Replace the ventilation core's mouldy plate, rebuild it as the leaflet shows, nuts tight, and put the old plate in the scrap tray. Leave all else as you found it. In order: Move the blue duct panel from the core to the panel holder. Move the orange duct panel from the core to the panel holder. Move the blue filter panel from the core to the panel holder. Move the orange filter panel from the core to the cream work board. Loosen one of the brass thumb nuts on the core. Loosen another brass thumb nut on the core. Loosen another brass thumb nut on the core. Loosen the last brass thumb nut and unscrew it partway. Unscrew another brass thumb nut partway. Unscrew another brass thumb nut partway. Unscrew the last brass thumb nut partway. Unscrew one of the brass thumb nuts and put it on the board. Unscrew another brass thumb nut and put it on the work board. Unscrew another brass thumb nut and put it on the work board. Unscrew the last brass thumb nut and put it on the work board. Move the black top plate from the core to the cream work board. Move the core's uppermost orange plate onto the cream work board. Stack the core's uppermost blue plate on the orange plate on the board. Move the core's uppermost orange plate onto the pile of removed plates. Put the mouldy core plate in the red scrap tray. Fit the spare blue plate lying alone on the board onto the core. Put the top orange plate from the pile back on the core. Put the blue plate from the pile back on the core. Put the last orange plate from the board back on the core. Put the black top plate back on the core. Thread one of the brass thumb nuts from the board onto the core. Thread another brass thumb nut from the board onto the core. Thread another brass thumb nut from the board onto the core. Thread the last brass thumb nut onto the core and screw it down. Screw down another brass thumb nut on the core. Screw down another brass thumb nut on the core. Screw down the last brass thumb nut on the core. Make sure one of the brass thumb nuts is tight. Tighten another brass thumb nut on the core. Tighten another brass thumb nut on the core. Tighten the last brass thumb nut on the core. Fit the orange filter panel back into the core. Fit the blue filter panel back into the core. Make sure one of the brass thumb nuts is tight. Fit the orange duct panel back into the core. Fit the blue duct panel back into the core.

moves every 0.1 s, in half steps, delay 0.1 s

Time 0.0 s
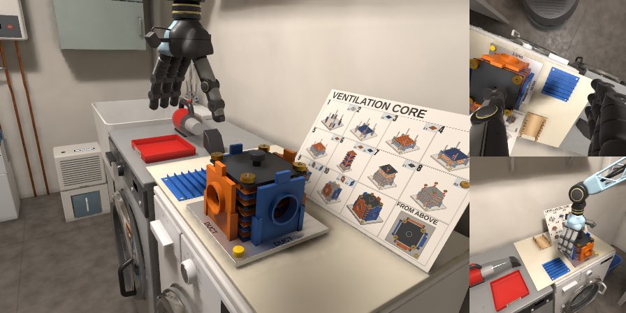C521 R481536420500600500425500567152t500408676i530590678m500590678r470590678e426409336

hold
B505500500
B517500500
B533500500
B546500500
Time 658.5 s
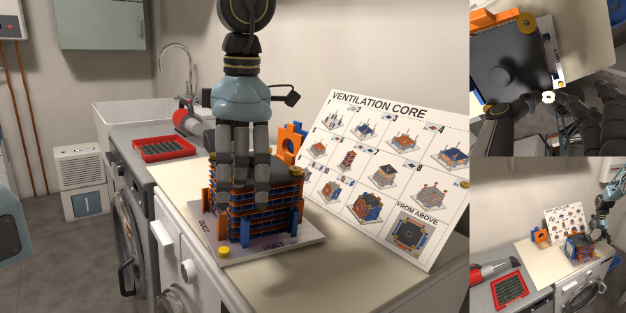C521 R508557376500600501506501400022t500477675i530594676m500523678r470595676e430404363

Rt500500499m500501499
Rt500498499m500503499
Rt500497500m500504500
Rt500497500m500503500
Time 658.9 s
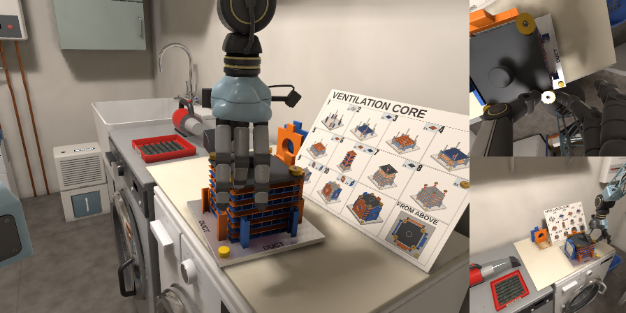C521 R508557376500600501505501400027t500475675i530594676m500526677r470595676e430404363

Rm500500501
R499498502m500499500
R499486502
R500474500t500498500i500509496r500508496
R500470500i500517491r500516491
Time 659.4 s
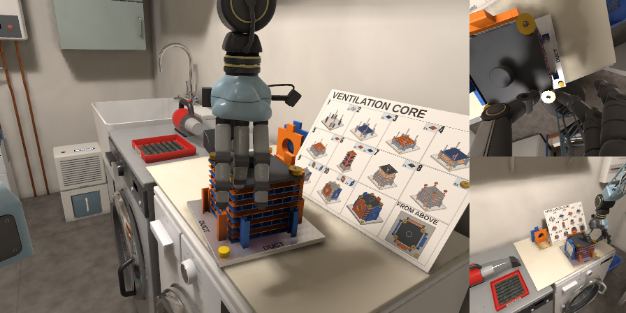C521 R508556377500600501505501400030t500473675i530594676m500527678r470595676e429403362

R501474498t500498501i500517491m500501501r500517490
Ri500516489r500516490
R500496500i500514489r500512491
Rt500499500i500511491r500510492
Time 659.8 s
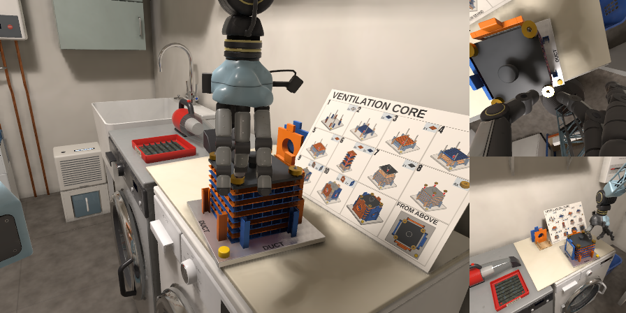C521 R508551376500600501505501400033t500471676i530613667m500527678r470613666e426402359

Ri500508494r500507494
R498498499500498500500t500502500m500497500r500505496
R500494500500492500500t500505500m500494500
R501488505500480500500
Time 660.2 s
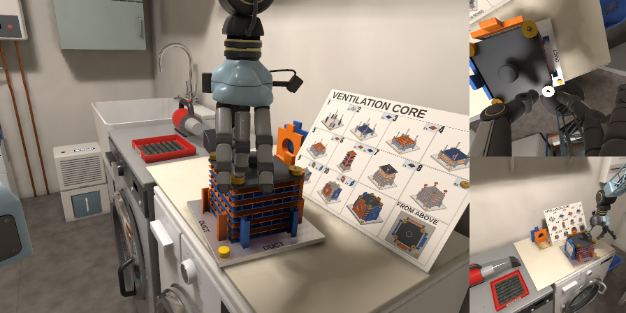C521 R508551376500600501505501400033t500471676i530625657m500527678r470623658e426402359

R507480516500460500500t500505500m500494500
R515478530498442499500t500501500m500498499
R523480548498422499500t500509497i500498502m500486495r500496503
R528484560498410499500t500502500i500500499m500499500r500500501
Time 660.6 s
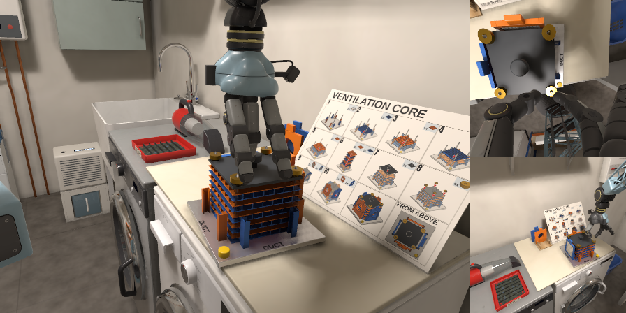C521 R509547380500600500532500405022t500476676i530625657m500521678r470625657e426401357

R532488565498404499500t500503499i500499500m500495499
R532492565500404500500t500498501i500501499m500505502
R531496566501406498500t500499501i500505496
R532496565501406498500i500505496
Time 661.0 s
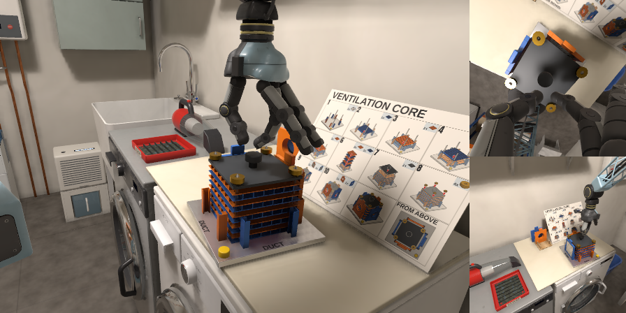C521 R516545393500600499586499448013t500479675i530620661m500516677r470624657e431403362

R530496564501404498500
R532496565501404498500
R532498565502404497500
R530496564504406498500
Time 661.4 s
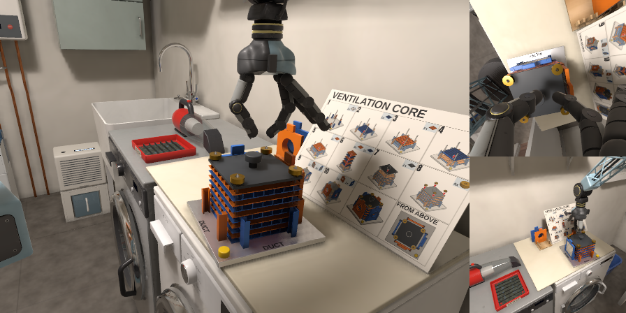C521 R522544407502600499598499518017t500478676i530624658m500519678r470624657e438407365

R530498564503406499500
R532498565501406498500i500502498
R532500565503404499500
R532500565503404499500
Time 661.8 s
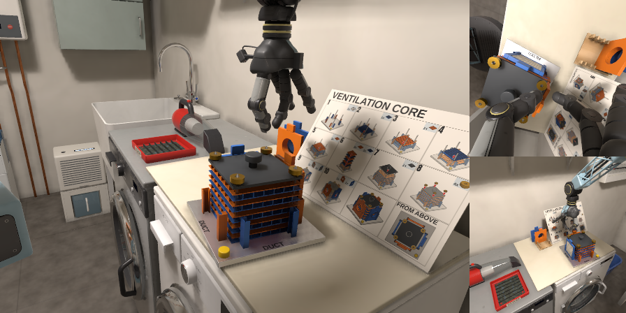C521 R529544421502600502563498578017t500478676i530623658m500519678r470624657e446411368

R533500563504406498500
R532502565503406499500
R532500565503404499500
R532502565503404499500
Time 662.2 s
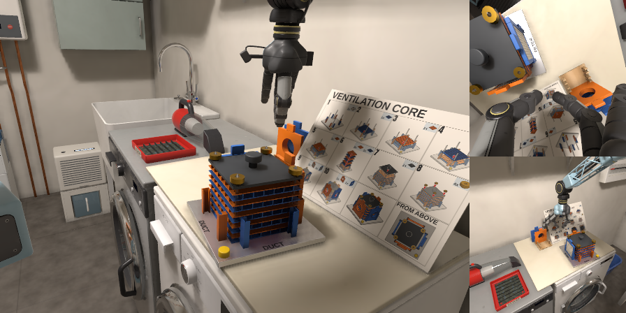C521 R536544436500600503496497600018t500478676i530623659m500519678r470624657e457417370

R532502565504406500500
R532502565503406502500
R533504563502404501500
R532506565503404499500
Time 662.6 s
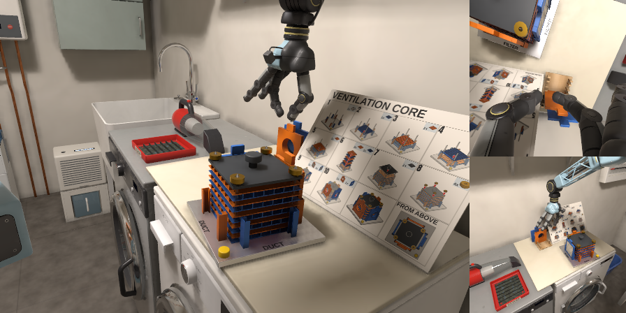C521 R542544450496600504431494573018t500478676i530623659m500519678r470624657e470426373

R531506566503406499500
R530512564502406501500e547568539
R529518561500410500500e543570541
R525524553500418500500e538568538
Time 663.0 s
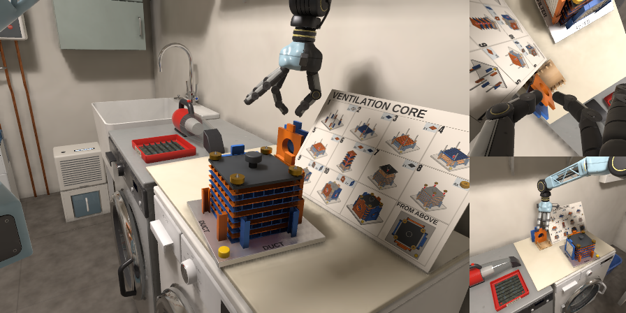C521 R549545463493600501401493509018t500478676i530623659m500519678r470624657e482440380

R520526542500430500500
R511530525501450498500
R503528511501468498500
R500516500
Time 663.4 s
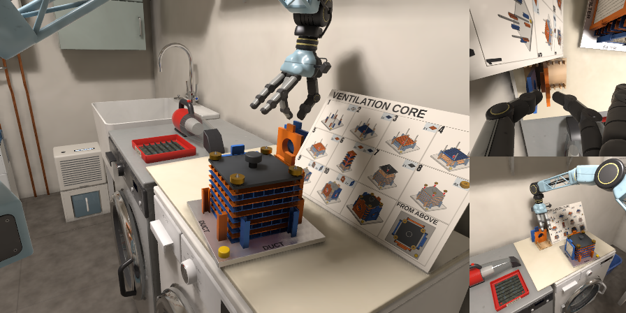C521 R553551472493600496409492459018t500478676i530623659m500519678r470624657e488453387

hold
R500500500500500500500
hold
hold
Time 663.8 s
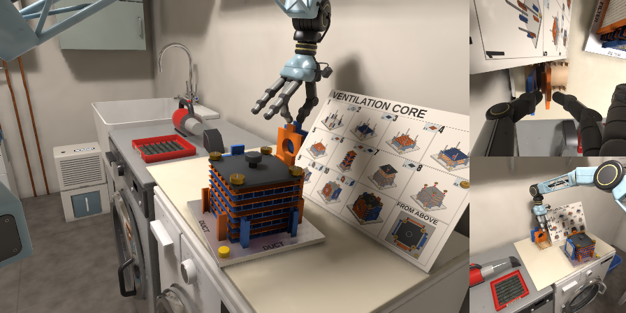C521 R553553473493600496412492453018t500478676i530623659m500519678r470624657e489454387

R493514500503500499500
R487526502
R490532501500498500500
R497528501
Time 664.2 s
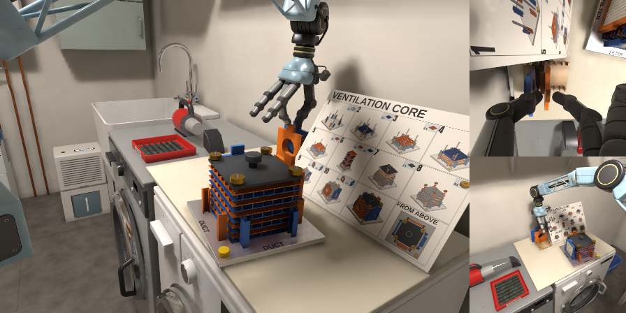C521 R552556473494600497412493452017t500478676i530623659m500519678r470624657e489454386

R500516500
hold
hold
hold
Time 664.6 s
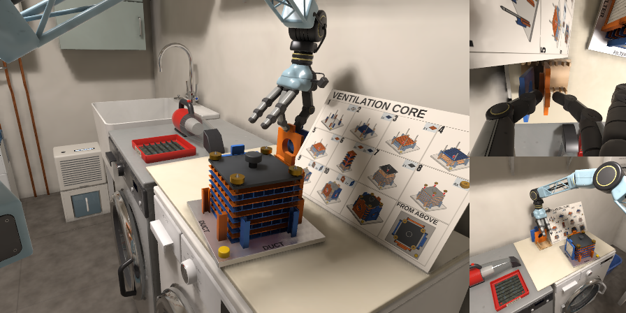C521 R551560473494600497413493452017t500478676i530623659m500519678r470624657e490455387

Rt500501500i500502498m500499500
Rt500505500m500496500
R500500500
Rt500505500m500496500
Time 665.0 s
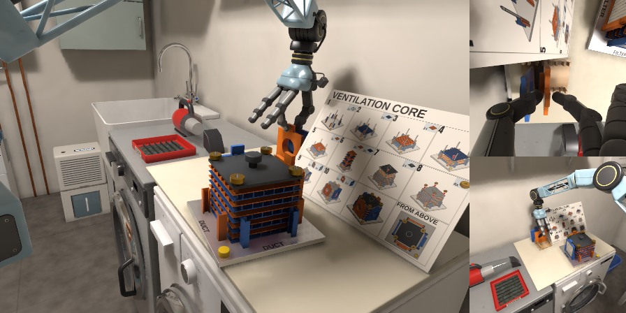C521 R551560473494600497413493452015t500479676i530622659m500518678r470624657e490455387

Rt500505500m500496500
Rt500505500m500496500
Rt500503499m500495498
Rt500510495i500499500m500482492r500495504
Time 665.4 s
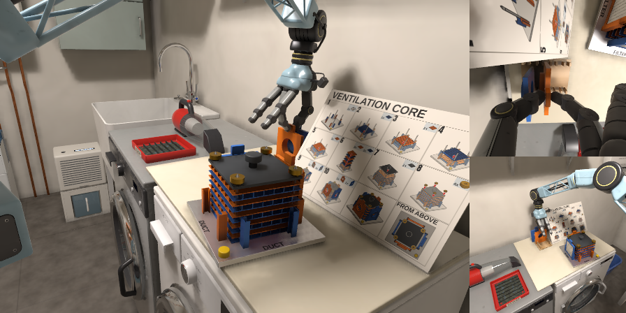C521 R551560473494600497413493452007t500484676i530622659m500515678r470624657e490455387

Rt500518491i500496503m500471485r500493506
Rt500521489i500493506m500468482r500492506
Rt500521490i500494505m500468483r500492506
Ri500495503r500492506
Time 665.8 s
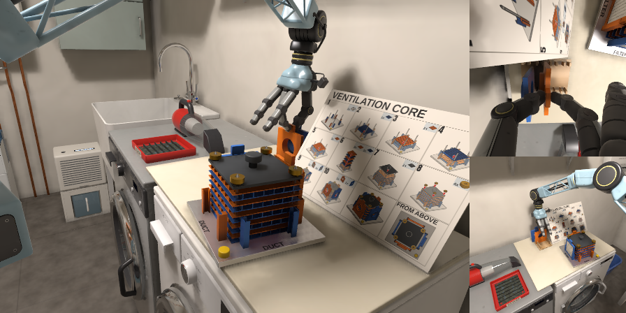C521 R551560473494600497413493452003t500486675i530614666m500512677r470617663e490455387

R500496500i500496503r500492505
R500478500i500498501r500492505
R500458500500502500500i500501499r500492505
R498444499500504500500r500492505
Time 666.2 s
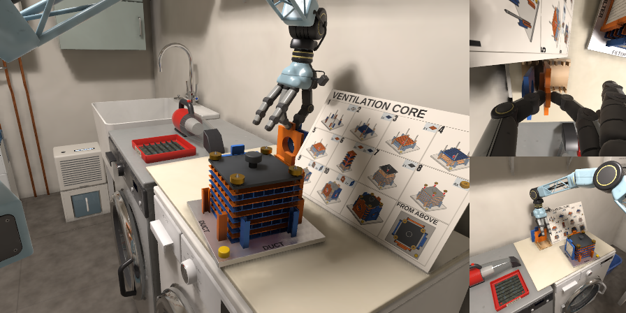C521 R552557473494600497413493452003t500486675i530608670m500512677r470607669e489454387

R495442497500510500500i500497502r500492505
R482448492500524500500i500495503r500492504
R466454483500542500500
R446456473499558502500
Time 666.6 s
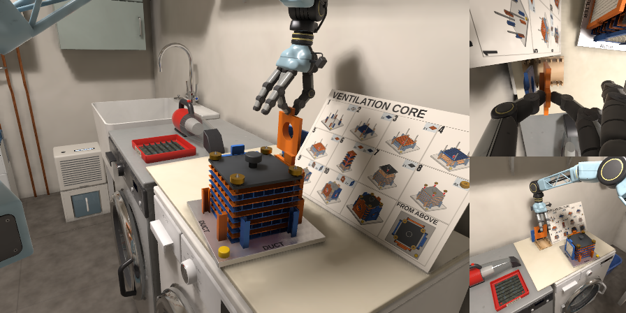C521 R549546472494600498407493464003t500486675i530605672m500512677r470598675e486448385

R430454464499570502500i500498501r500498501
R421452457499578502500
R418452450499582502500
R421454445501584503500i500498501
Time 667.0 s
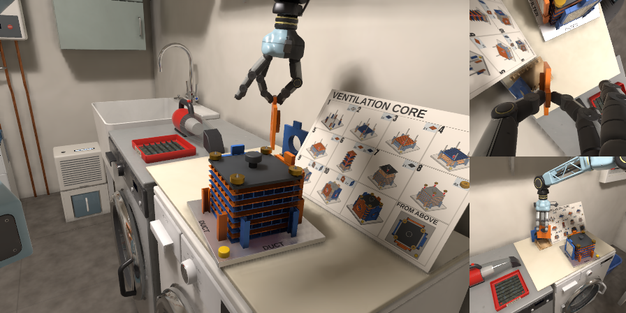C521 R534536464493600502402493517003t500486675i530602673m500512677r470595676e474431377

R422456443501582503500
R424454435499584502500
R428454428499586502500i500498501
R434454422499586502500
